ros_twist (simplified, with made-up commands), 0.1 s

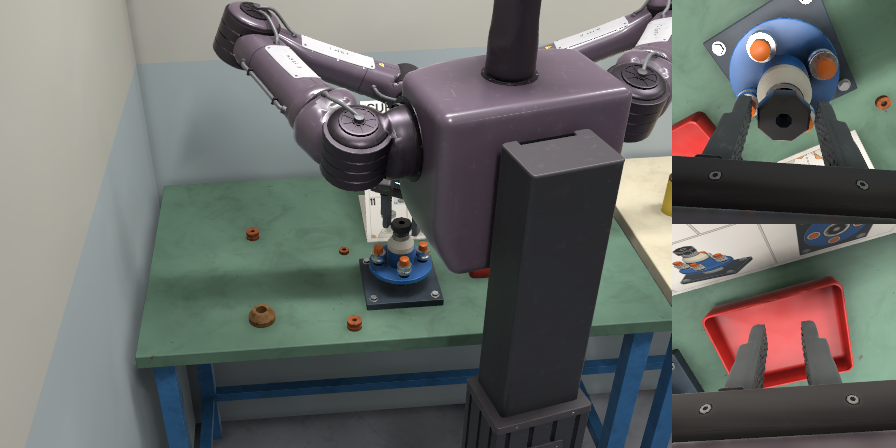R 356 -196 112, 0 0 -100, -38 -92 0, 27. L 299 61 146, 0 0 -100, 72 70 0, 50. Base. Camera -929 546 1047, 79 -23 -56, -29 -96 -2

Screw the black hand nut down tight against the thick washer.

right_twist: {linear: {x: 0.000, y: 0.000, z: 0.000}, angular: {x: 0.00, y: 0.00, z: 0.00}}
right_gripper: {position: 0.027}
left_twist: {linear: {x: 0.000, y: 0.000, z: 0.000}, angular: {x: 0.00, y: 0.00, z: 0.00}}
left_gripper: {position: 0.010}
cmd_vel: {linear: {x: 0.000, y: 0.000}, angular: {z: 0.00}}
